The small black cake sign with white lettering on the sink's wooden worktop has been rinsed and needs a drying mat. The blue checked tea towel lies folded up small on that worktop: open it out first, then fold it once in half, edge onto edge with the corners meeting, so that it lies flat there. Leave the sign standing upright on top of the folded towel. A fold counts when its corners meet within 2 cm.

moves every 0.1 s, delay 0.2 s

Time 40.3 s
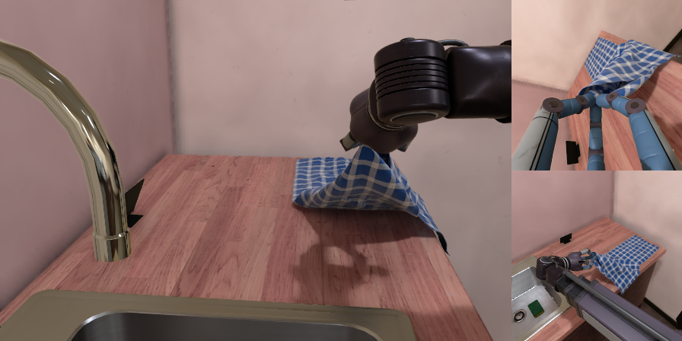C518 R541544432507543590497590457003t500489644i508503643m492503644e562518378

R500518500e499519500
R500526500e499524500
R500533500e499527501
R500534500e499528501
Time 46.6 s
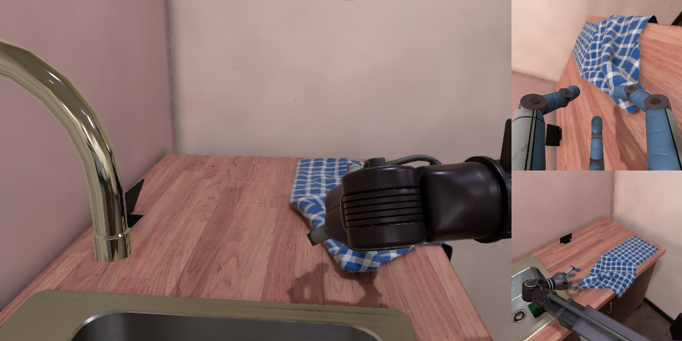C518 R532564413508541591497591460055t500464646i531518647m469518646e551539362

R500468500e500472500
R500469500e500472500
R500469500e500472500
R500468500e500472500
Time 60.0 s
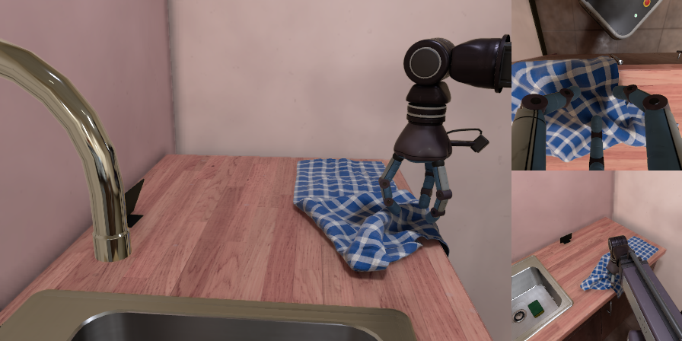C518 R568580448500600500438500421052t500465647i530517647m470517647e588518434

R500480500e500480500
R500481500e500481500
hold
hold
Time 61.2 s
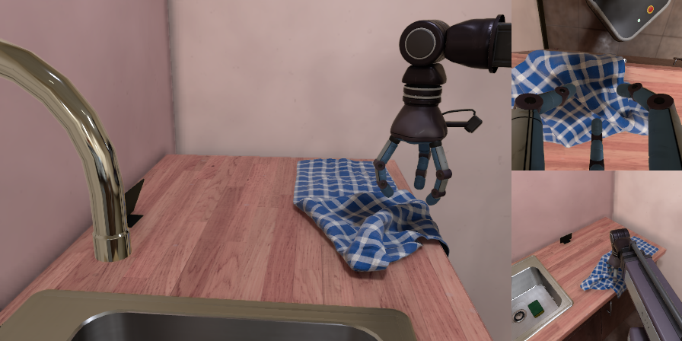C518 R566573455500600500452500412068t500458647i536521647m464521647e586512440

R496500515500489500500
hold
hold
hold
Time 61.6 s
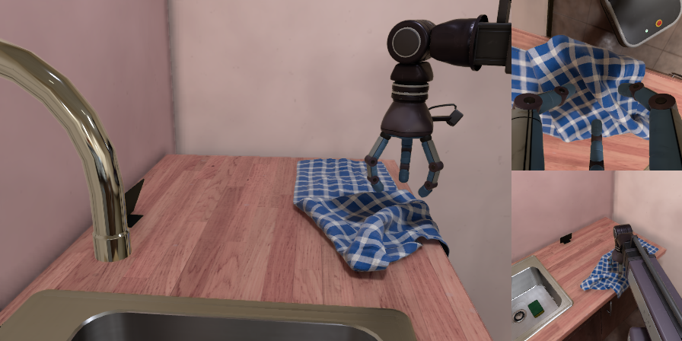C518 R564573461500600500466500406069t500458647i537521647m463521647e584512446

hold
R500502500
R500509500e501509499
R500518500e501518499
R500526500e501524499
R500531500e501528499
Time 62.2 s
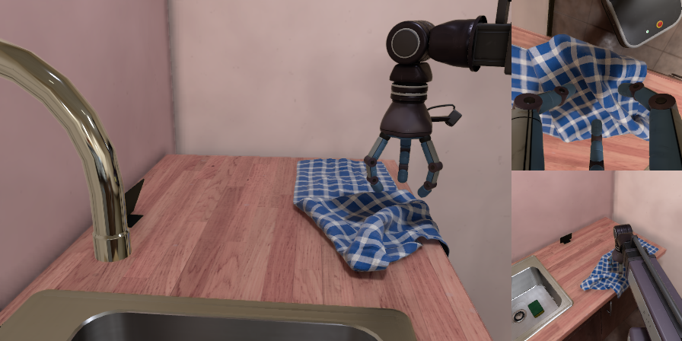C518 R564576461500600500466500406069t500458647i537521647m463521647e584514446

R500531500e501528499
R500526499e501526499
R500517500e501517499
hold
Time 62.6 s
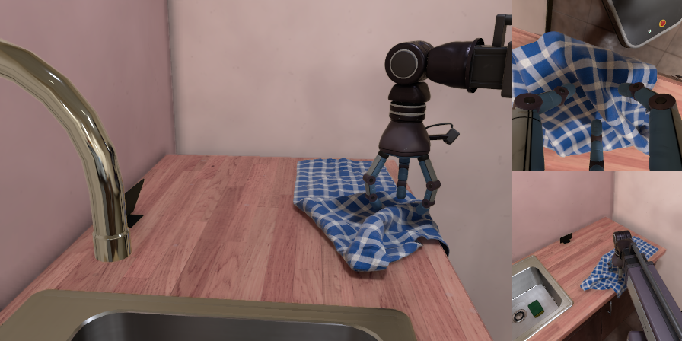C518 R564584461500600500466500406069t500458647i537521647m463521647e584524446

R500501500
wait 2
Rt500504500i496498500m504498500
Rt500505500
Rt500505500i495497500m504498500
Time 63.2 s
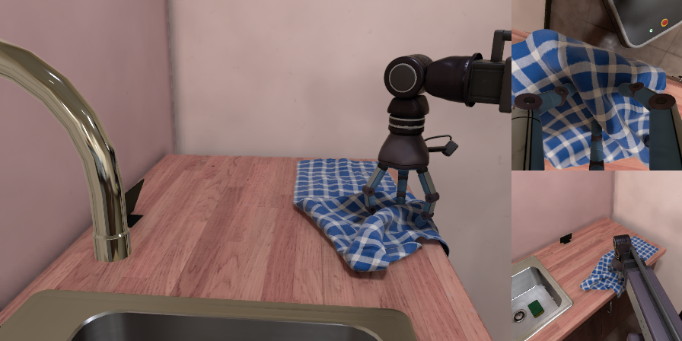C518 R564587461500600500466500406068t500458647i537521647m463521647e584526446

Rt500505500i495497500m504497500
Rt500505500i495497500m504497500
Rt500505500i495497500m505497500
Rt500505500i495497500m505498500
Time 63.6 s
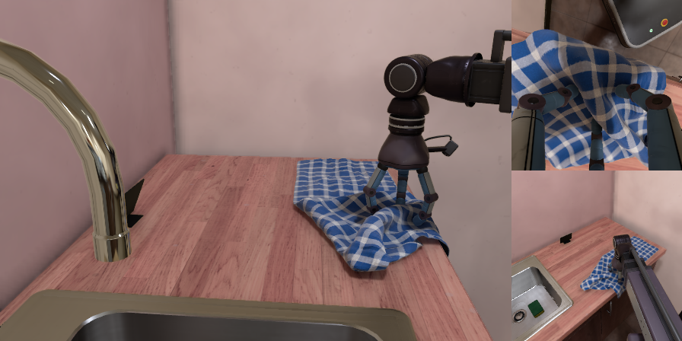C518 R564587461500600500466500406057t500464647i531518647m468518647e584526446

Rt500505500i495497500m505498500
Rt500505500i495497500m505498500
Rt500505500i495497500m504497500
Rt500505500i495497500m504497500
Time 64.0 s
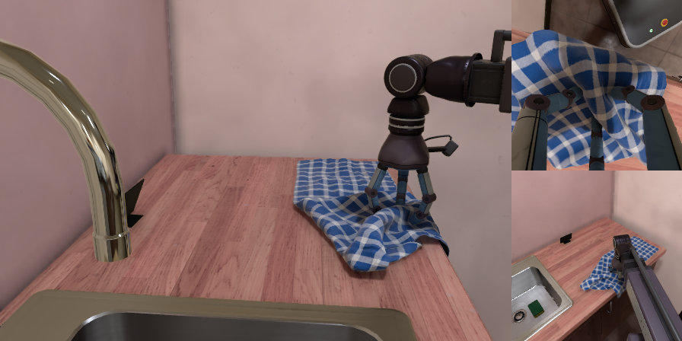C518 R564587461500600500466500406044t500470647i526515647m473516647e584526446

Rt500505500i495497500m504497500
Rt500505500i495497500m505497500
Rt500505500i495497500m505498500
Rt500505500i495497500m505498500
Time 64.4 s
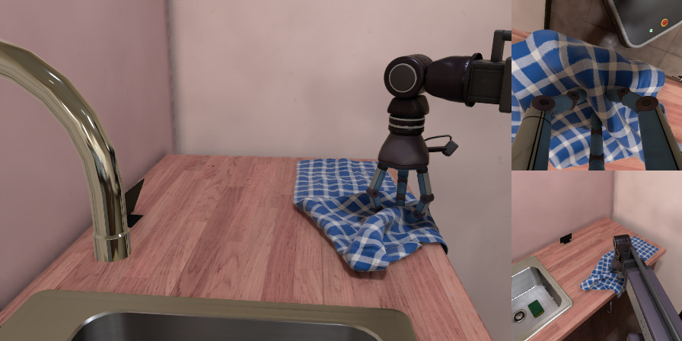C518 R564587461500600500466500406032t500476647i520512647m478512647e584526446

Rt500505500i495497500m505497500
Rt500505500i495497500m505497500
Rt500505500i495497500m505497500
Rt500505500i495497500m505497500
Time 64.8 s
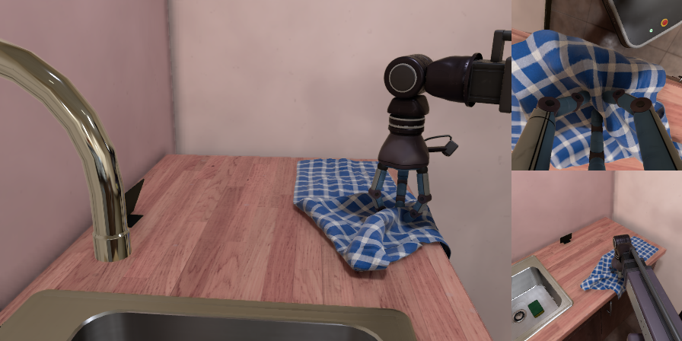C518 R564587461500600500466500406020t500482647i515509647m483510647e584526446

Rt500505500i494497500m505497500
Rt500505500i494497499m505497499
Rt500505500i494496499m506497499
Rt500506500i494496499m505497500
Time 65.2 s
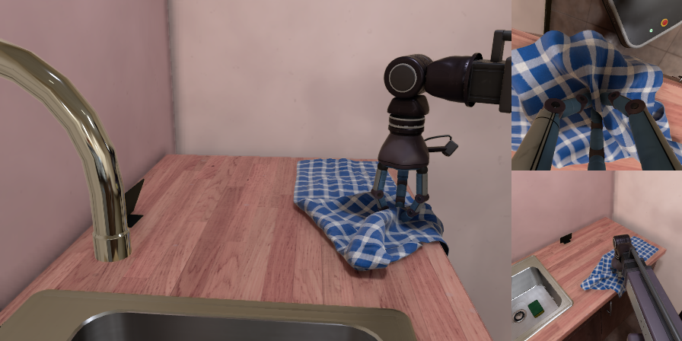C518 R564587461500600500466500406007t500489647i509506648m489506647e584526446

Rt500506500i493496499m505497500
Rt500502499i497497498m506496499
Rm508495498
Rt500505497i494495496m505497497
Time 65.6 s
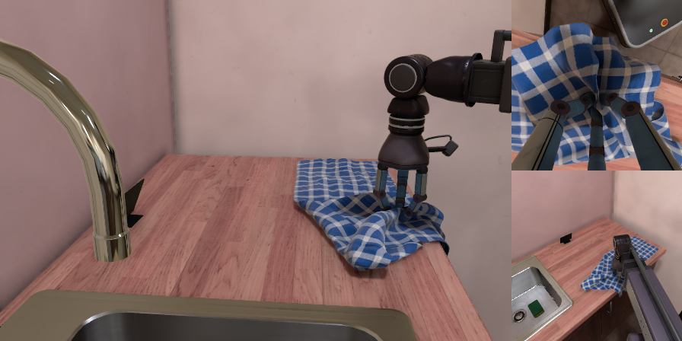C518 R564587461500600500466500406004t500490649i508506650m491506649e584526446

Rt500509496i489493494m508495495
Rt500513495i484491492m512493492
Ri484490491m513492492
hold
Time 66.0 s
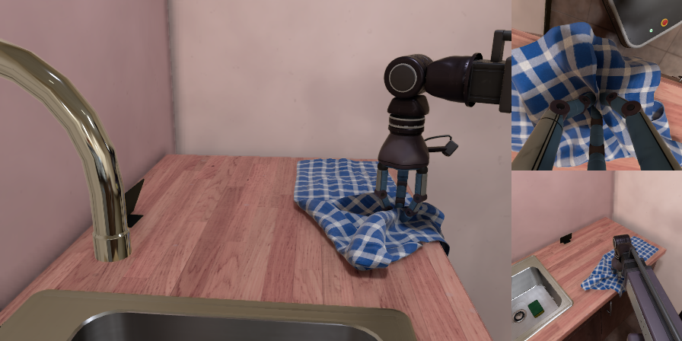C518 R564587461500600500466500406003t500491648i508506649m492505648e584526446

Rt500512494
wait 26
R500498500
R500492500e501492500
R500484500e501484500
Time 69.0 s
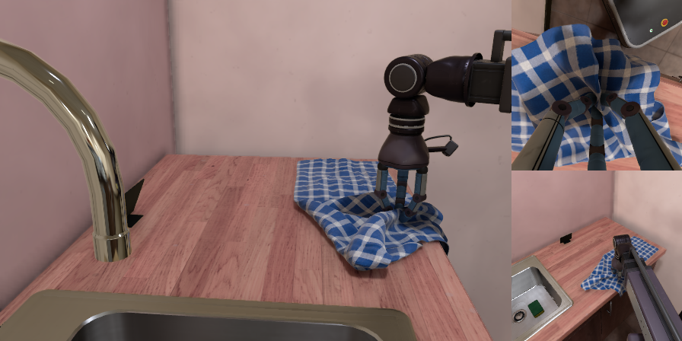C518 R564587461500600500466500406002t500491648i508506649m492505648e584526446

R500475500e501477500
R500471500e500473500
R500473500e500473499
R500480500e500480499
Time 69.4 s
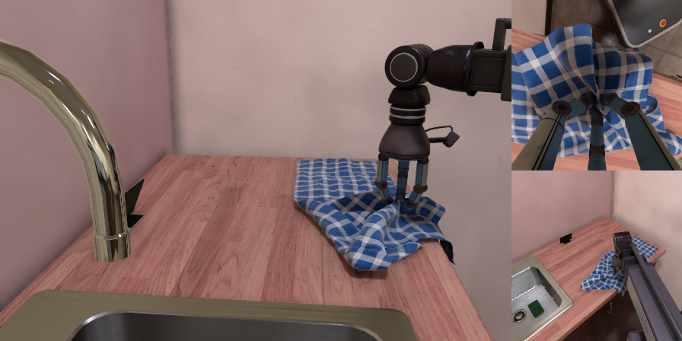C518 R564579461500600500466500406002t500492648i508506649m492505648e584519446

hold
hold
hold
hold
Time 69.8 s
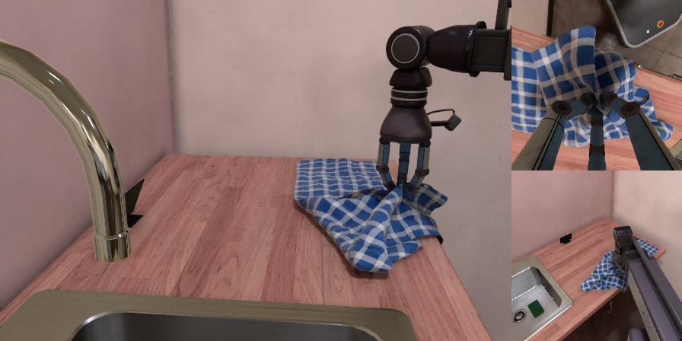C518 R564576461500600500466500406002t500492648i508506649m492505648e584514446

hold
hold
hold
R500499500
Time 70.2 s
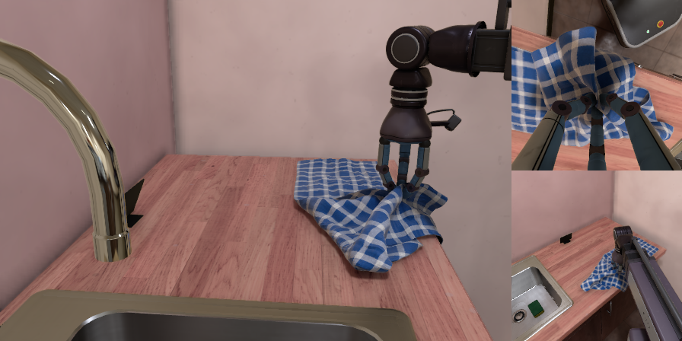C518 R564576461500600500466500406002t500492648i508506649m492505648e584514446

R500494500e501495500
R500487500e501487500
R500481500e501481499
R500480500e500480499
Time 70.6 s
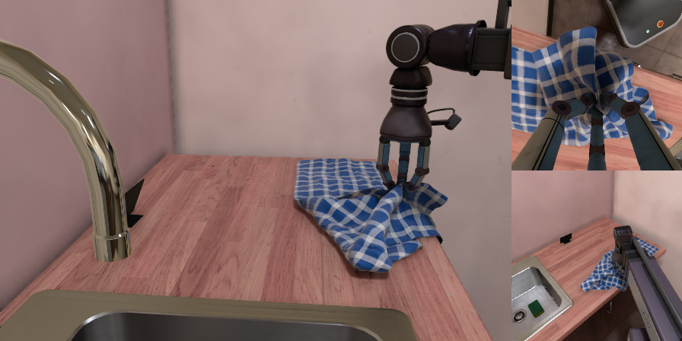C518 R564574461500600500466500406002t500492648i508506649m492505648e584512446

R500485500e500485499
hold
hold
hold
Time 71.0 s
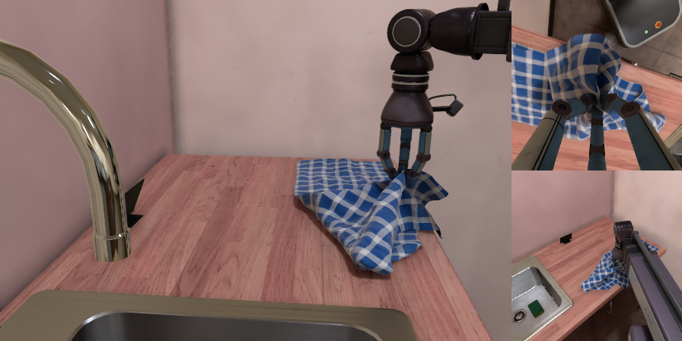C518 R564568461500600500466500406002t500492648i508506649m492505648e584507446

R492500496500502498500
R484500491500504495500
R472499486499507491500
R465499483499509489500
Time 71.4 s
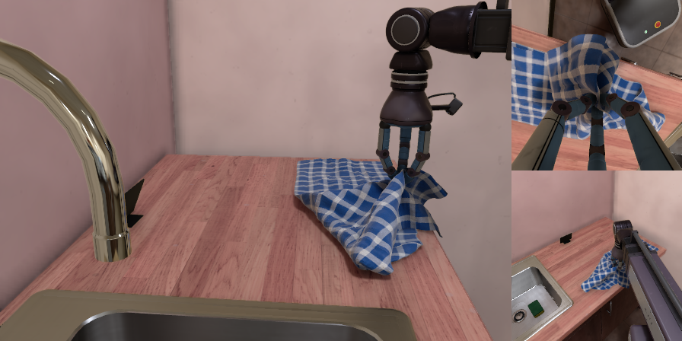C518 R562568460502600500464501407002t500492648i508506649m492505648e581507445

R460498481499510489500
R459497480500511490500
R459497480501511491500
R458497481501511493500
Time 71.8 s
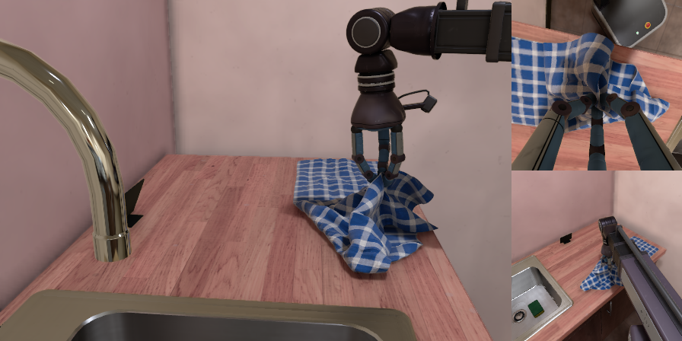C518 R550568454515599498455505411002t500492648i508506649m492505648e562507443

R458498481501511494500
R458497481501511494500
R458497482501511495500
R459497482502511495500
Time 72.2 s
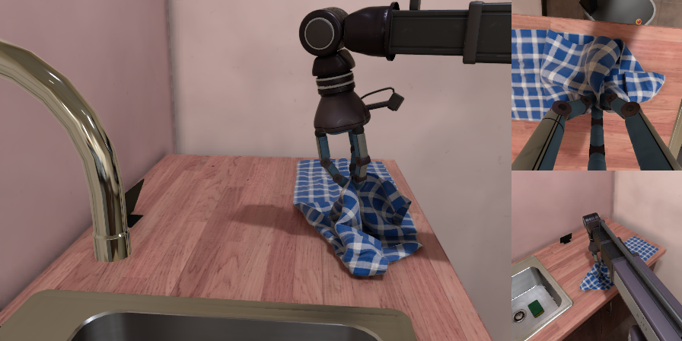C518 R534567447523597497443511419002t500492648i508506649m492505648e545507439

R464498485502510497500
R472499488502508498500
R483500492
R492500496
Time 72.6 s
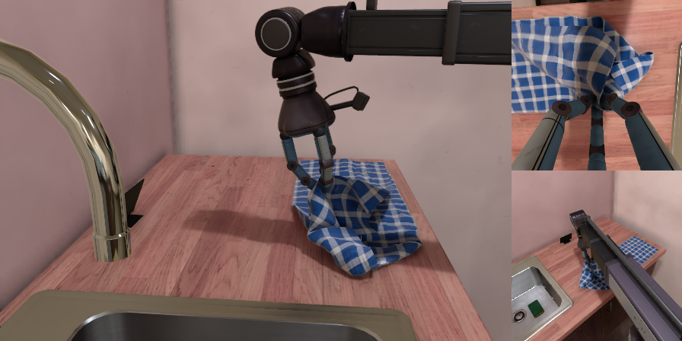C518 R522566442527596497435516426002t500492648i508506649m492505648e530507436

hold
hold
hold
hold
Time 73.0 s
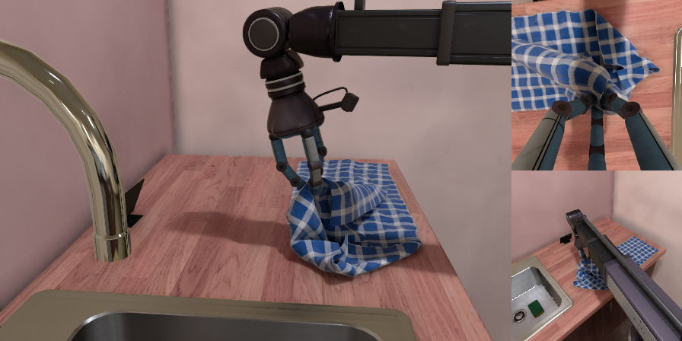C518 R521566442527596496434516427002t500492648i508506649m492505648e528507435

hold
hold
hold
hold
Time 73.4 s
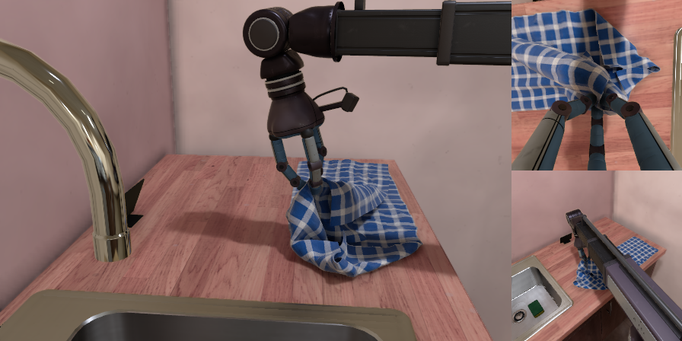C518 R521566442527596496434516427002t500492648i508506649m492505648e528507435

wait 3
R494501502
R486501505500500502500
R477502509500500503500
R470502512501500505500
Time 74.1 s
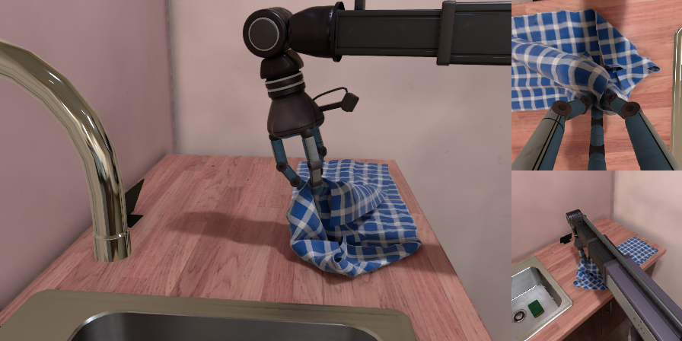C518 R520566442527596496434516427002t500492648i508506649m492505648e527507436

R466502513501500505500
R465502513501500506500
R464502513501500506500
R466502513501500506500
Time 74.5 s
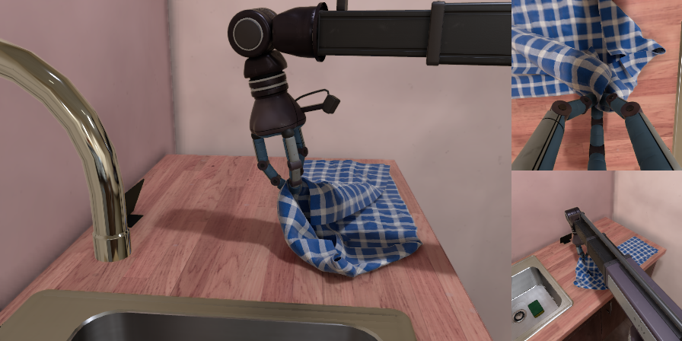C518 R510567446522598497433513427002t500492648i508506649m492505648e519507439

R470502512500500505500
R476501509500500504500
R485501506
hold
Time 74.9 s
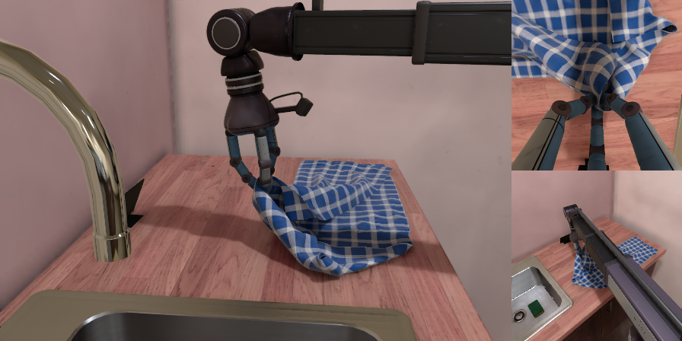C518 R499568450515599498433509427002t500492648i508506649m492505648e512507443

hold
hold
hold
hold
hold
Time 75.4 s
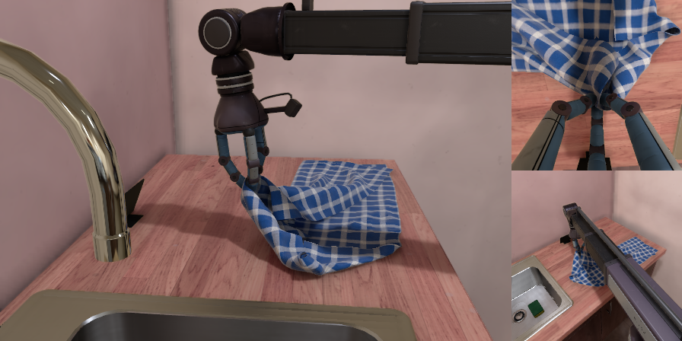C518 R496568452514599498432508427002t500492648i508506649m492505648e511507444

R500505500e499506500
R500514500e499514500
R500523500e500522500
R500529500e500527499
R500530500e500528499
R500527500e499527500
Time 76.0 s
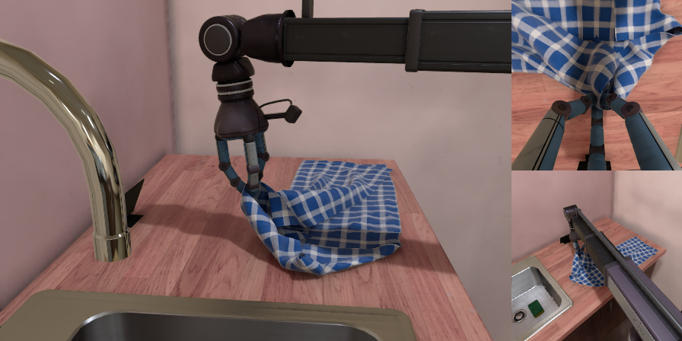C518 R496574452514599498432508427002t500492648i508506649m492505648e511513444

R500518500e499519500
hold
hold
hold
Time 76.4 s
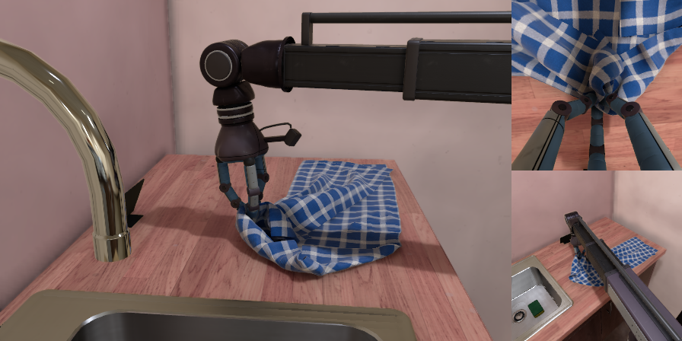C518 R496581452514599498432508427002t500492648i508506649m492505648e511520444

hold
R499501500500493503500
R499502501499485507500
R498502502500474511500
R498502502500467514500
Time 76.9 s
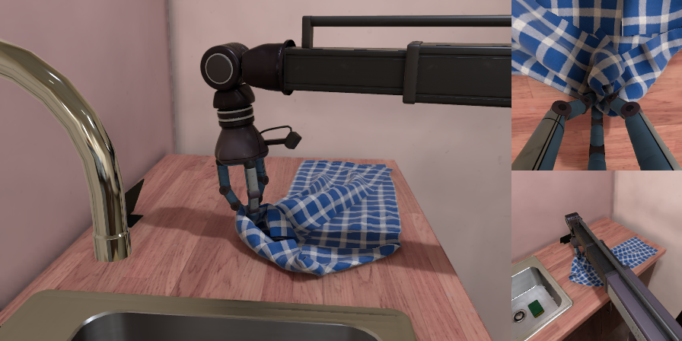C518 R496581452511599499437506422002t500492648i508506649m492505648e512520443

R497500502502462516500
R497498503504461517500
R497496503506461517500
R497495503508461517500
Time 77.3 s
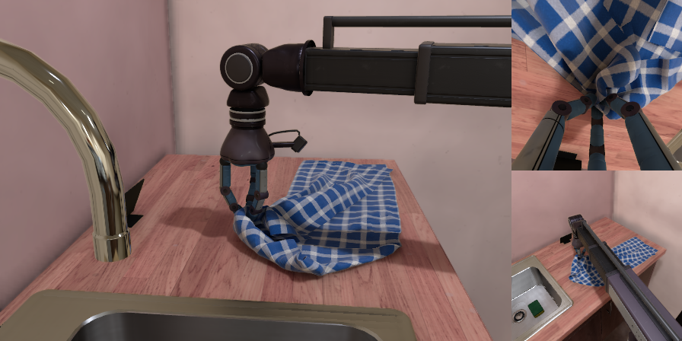C518 R494582453494600501474499404002t500492648i508506649m492505648e521520442

R497493503510461516500
R497492503511462516500
R498491503511467513500
R498492502510474511500
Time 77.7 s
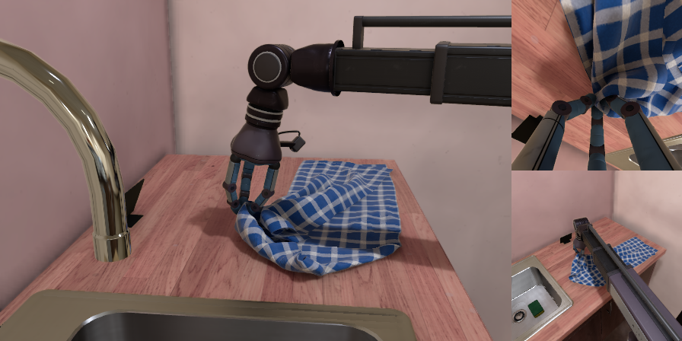C518 R493580454473596504518509402002t500492648i508506649m492505648e532520441

R498494501507484507500
hold
hold
R500500500
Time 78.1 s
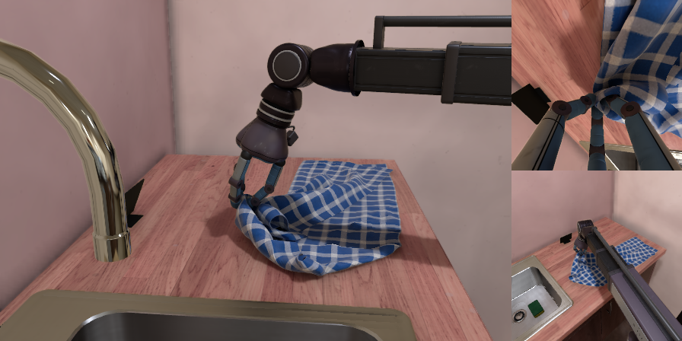C518 R492577454463593505539521410002t500492648i508506649m492505648e537520441

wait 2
R500502500
R500508500e500508500
R500513500e500513500
R500515500e500515500
R500510500
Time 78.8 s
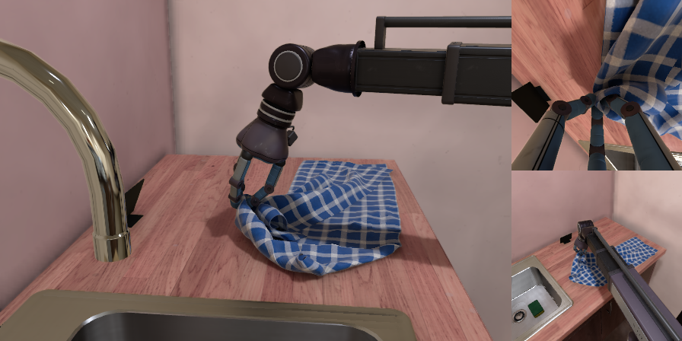C518 R492579454463593505539521410002t500492648i508506649m492505648e537522441

hold
hold
hold
hold
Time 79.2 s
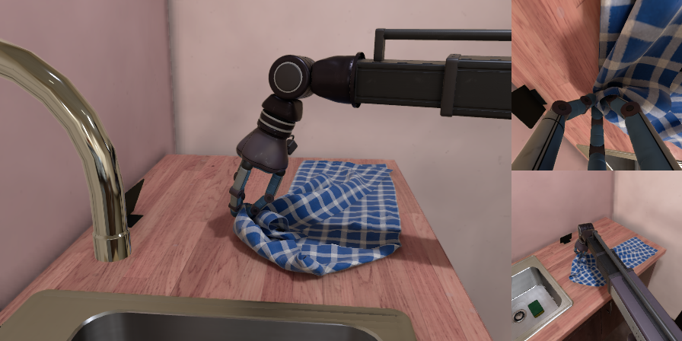C518 R492582454463593505539521410002t500492648i508506649m492505648e537525441

Rt500508495i488491492m510493493
Rt500495498i501499496m497501497
Rt500480499i516508498m483509499
Rt500477499i521511498m479512499
Rt500479500i521511500m480512500
Rt500490500i512506500m489506500
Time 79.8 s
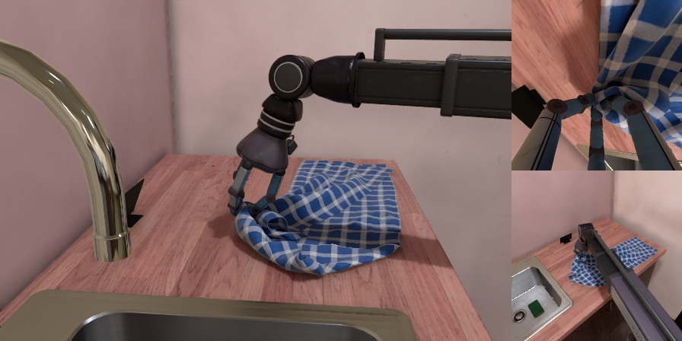C518 R492582454463593505539521410028t500476647i518511647m481511647e537525441

hold
Ri501501500
hold
hold
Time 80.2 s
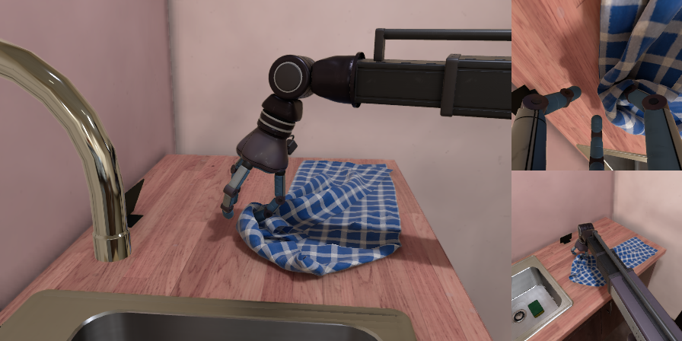C518 R492582454463593505539521410052t500466647i529517647m470517647e537525441

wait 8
R500498500
R500492500e500492500
R500483500e500483500
R500474500e501476500
R500467500e503472500
R500465500e504472499
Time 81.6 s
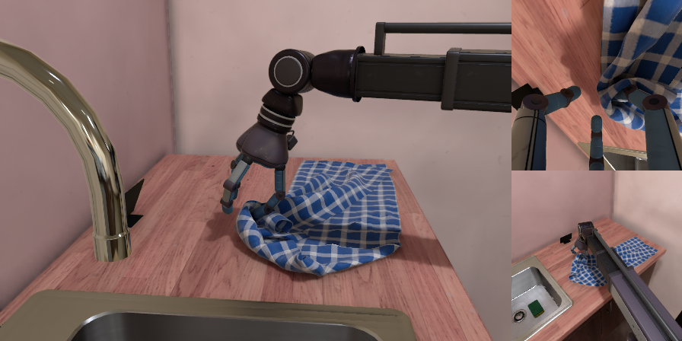C518 R492577454463593505539521410052t500466647i529517647m470517647e537520441

R500465500e503472500
R500467500e501472500
R500472500e498472500
R500480500e496478501
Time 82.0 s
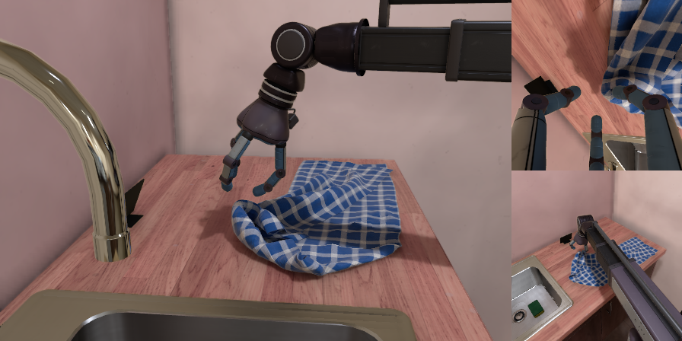C518 R492567455461592506539522411052t500466647i529517647m470517647e538510441

hold
hold
hold
R502500501t500501500i499500500m501500500
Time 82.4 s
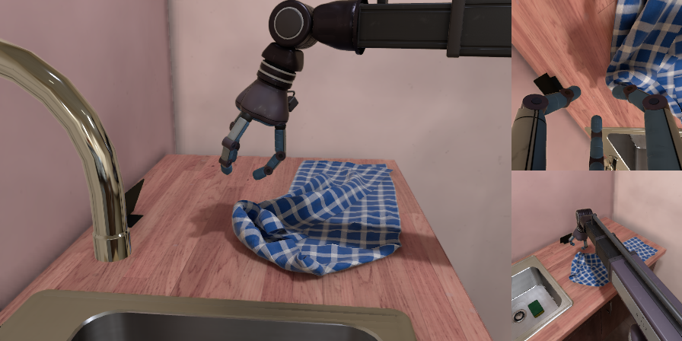C518 R492562455463593505539521410052t500466647i529517647m470517647e537505441

R510501511498506499500t500503499i496498499m504498499
R520502523495513497500t500502500i499499500m501500500
R533504540491523496500t500501500
R543504551488530495500
R549505558488534494500
